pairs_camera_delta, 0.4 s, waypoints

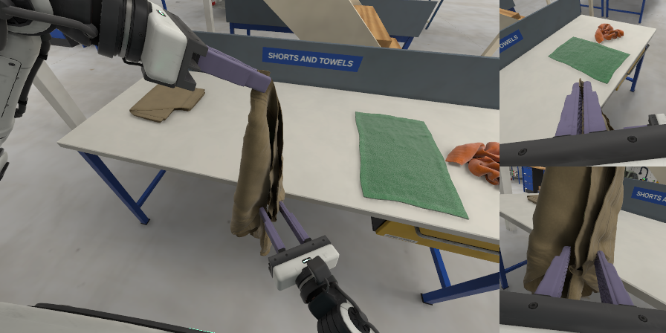R 57 111 508, -34 -55 76, 94 -26 23, 39. L 14 -135 318, 78 5 63, 44 67 -59, 4. Base. Head 9 49. Camera 1365, 0 -66 -75

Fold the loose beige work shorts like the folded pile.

R: position x=+0 y=-2 z=+0 rotation rx=+0.0 ry=+1.0 rz=+1.1 grip=-15 | L: position x=+0 y=-1 z=-1 rotation rx=+0.1 ry=+0.1 rz=-0.2 grip=-4 | base forward=+0 left=+0 turn_left=+0.0
